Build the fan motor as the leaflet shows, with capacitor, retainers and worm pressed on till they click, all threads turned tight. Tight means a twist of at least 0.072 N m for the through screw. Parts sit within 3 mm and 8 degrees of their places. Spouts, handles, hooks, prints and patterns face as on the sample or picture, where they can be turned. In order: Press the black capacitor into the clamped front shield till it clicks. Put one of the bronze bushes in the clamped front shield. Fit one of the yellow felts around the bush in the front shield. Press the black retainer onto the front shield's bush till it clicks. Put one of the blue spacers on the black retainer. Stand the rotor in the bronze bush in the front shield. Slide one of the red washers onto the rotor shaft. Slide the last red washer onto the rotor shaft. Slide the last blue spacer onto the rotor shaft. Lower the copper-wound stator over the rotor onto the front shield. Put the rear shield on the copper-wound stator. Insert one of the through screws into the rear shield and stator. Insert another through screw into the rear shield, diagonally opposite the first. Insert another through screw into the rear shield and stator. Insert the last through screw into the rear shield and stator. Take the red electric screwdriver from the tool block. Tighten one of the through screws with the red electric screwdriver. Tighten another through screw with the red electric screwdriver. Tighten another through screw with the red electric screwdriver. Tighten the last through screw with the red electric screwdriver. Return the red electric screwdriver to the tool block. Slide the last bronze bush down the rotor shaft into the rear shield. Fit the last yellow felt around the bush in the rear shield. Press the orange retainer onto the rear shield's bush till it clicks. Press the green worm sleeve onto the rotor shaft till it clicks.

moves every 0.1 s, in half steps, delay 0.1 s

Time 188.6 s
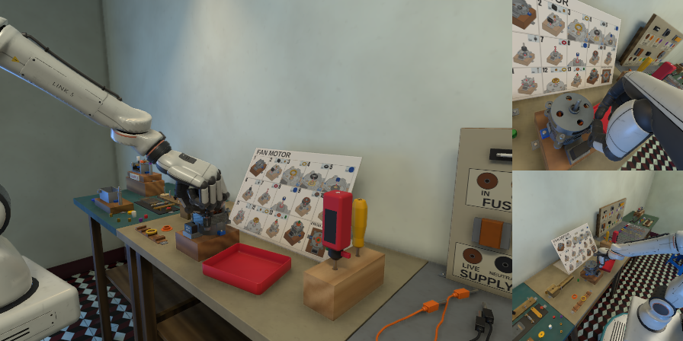C509 R463559440510598516599492491000t524554654i526577656m509563597r486558587l469557578e353448372

hold
R500500500
R498500499502500501500
R498500499506500501500
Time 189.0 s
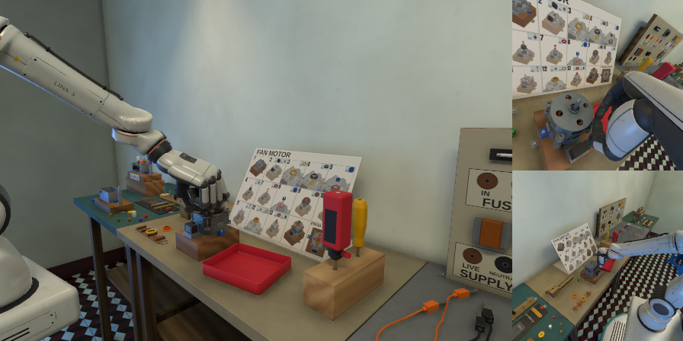C509 R463559440510598515599492491000t524554654i526577656m509563597r486559586l469557578e354448372

R501500498512500500500
R502502497513500501500
R500502496513500501500
hold
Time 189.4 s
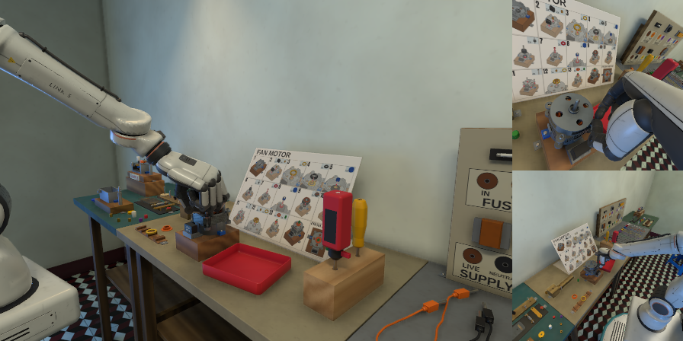C509 R463559440509597522599493491000t524554654i526577656m509563597r486559586l469557578e352448371

hold
R500498500
Rt499502500
R500500500502500501500
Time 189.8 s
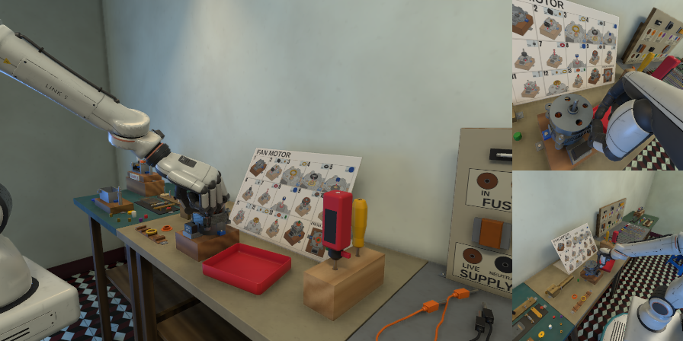C509 R463559440509596525599494490000t524554654i526577656m509563597r486559586l469557578e351449371

R501500498502500504500
R501500498501500506500i500498500
Rt501502499
R500502500
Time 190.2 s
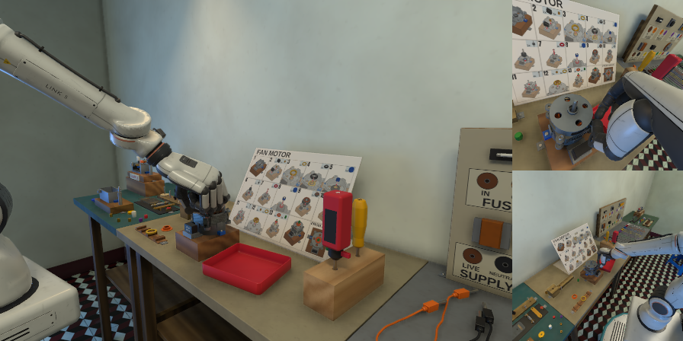C509 R463559440506596526599496490000t523555655i526577656m509563597r486559586l469557578e351449372

R500502500
R500502500
hold
R500500500
